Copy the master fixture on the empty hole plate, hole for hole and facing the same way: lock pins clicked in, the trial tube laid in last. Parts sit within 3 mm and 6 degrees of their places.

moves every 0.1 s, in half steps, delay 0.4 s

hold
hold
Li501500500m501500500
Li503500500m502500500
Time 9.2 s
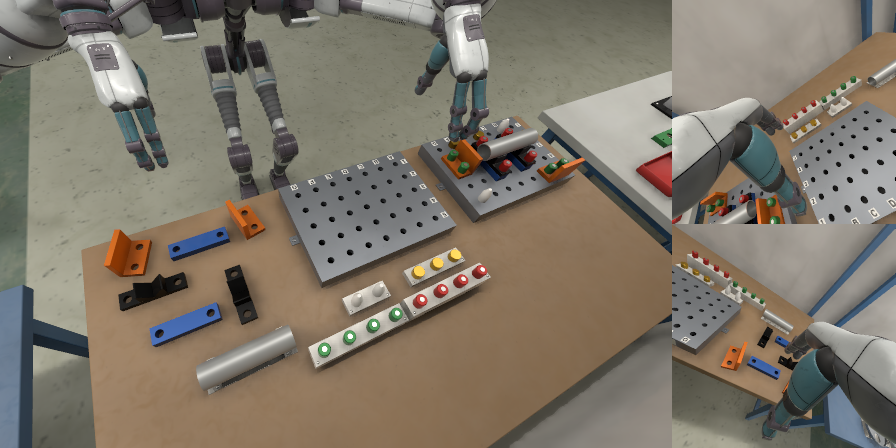C558 R419611364499600501538501407119t521486652i530630654m506630655e307608403 L560594379500600499462501593119t522514652i530370654m506370654e595600490

Li503500500m503500500
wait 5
B500498500
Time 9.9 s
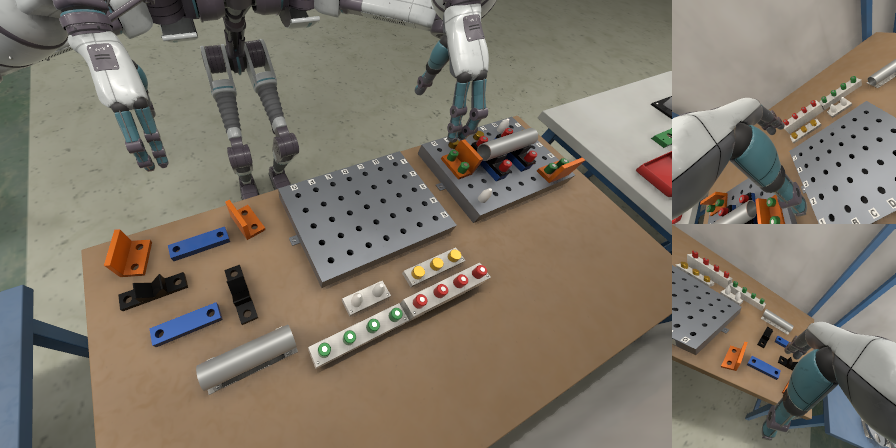C558 R419611364499600501538501407119t521486652i530630654m506630655e307608403 L560594379500600499462501593119t522514652i533371654m509370654e595600490

B500493500
B501485500
B502478500
B502472500
B502468500
B502466501
B502466501
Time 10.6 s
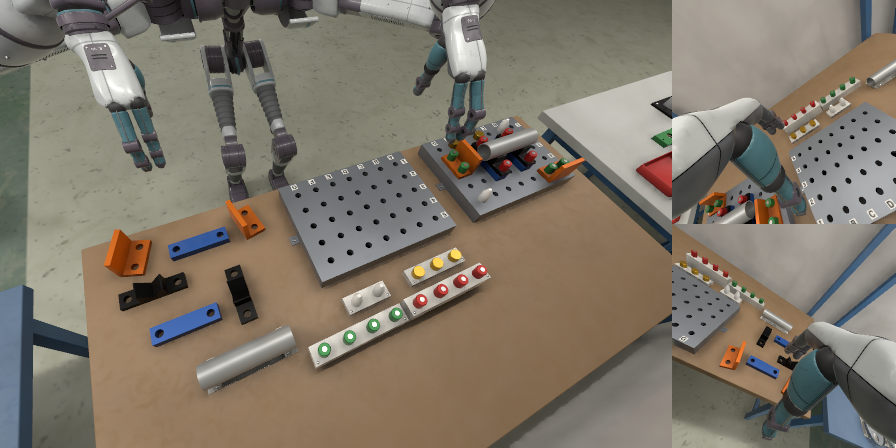C558 R417611363499600500538501407119t521486652i530630654m506630655e305608401 L558594378500600499462501593119t522514652i533371654m509370654e592600489

B502468500
B502471500
B501477500
B501483500
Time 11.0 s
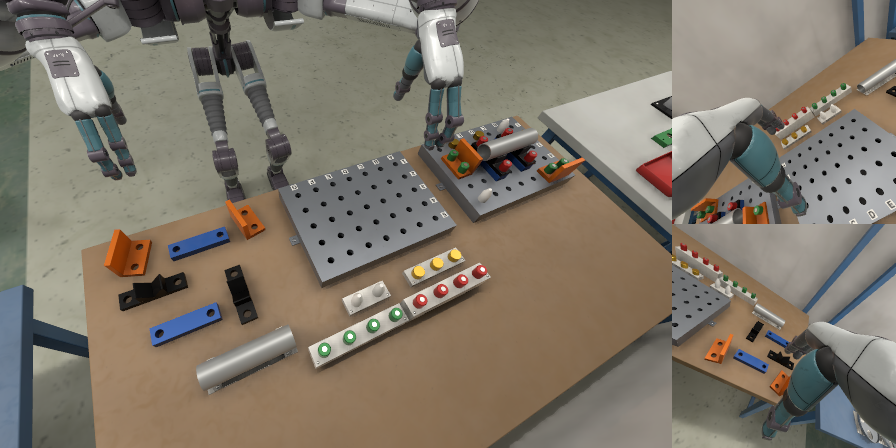C558 R405611357499600500538501407119t521486652i530630654m506630655e293608396 L546594372500600499462500593119t522514652i533371654m509370654e581600484

B501490500
hold
hold
hold
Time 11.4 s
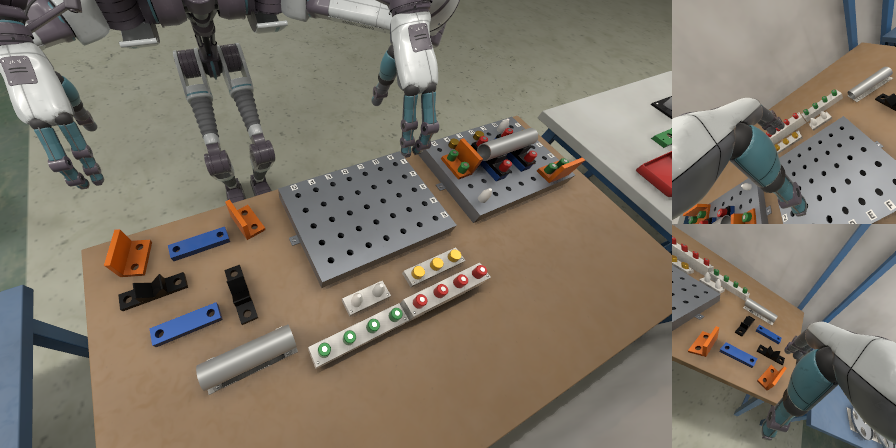C558 R393611352499600501538501407119t521486652i530630654m506630655e282608390 L535594366500600500462500593119t522514652i533371654m509370654e570600479

Li501500500
hold
hold
hold
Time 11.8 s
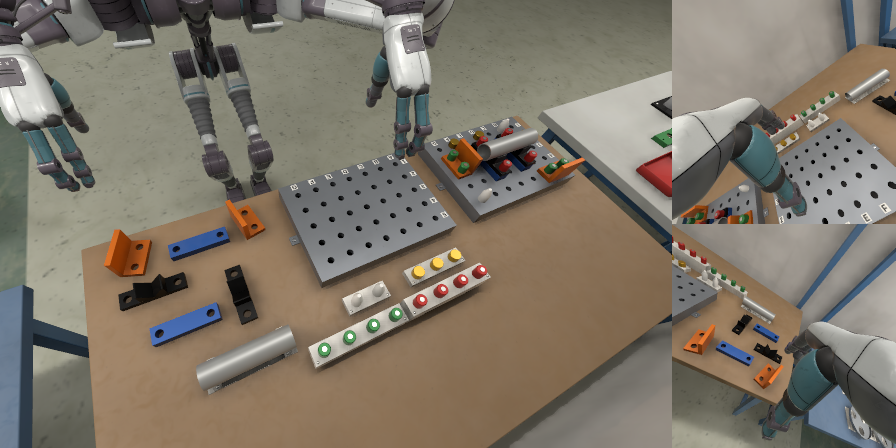C558 R392611351499600501538501407119t521486652i530630654m506630655e280608389 L533594365500600499462500593119t522514652i533371654m509370654e568600477

hold
hold
R500490500e505502497 L500490500e495512487
R498474502e511498493 L498472502e486518474
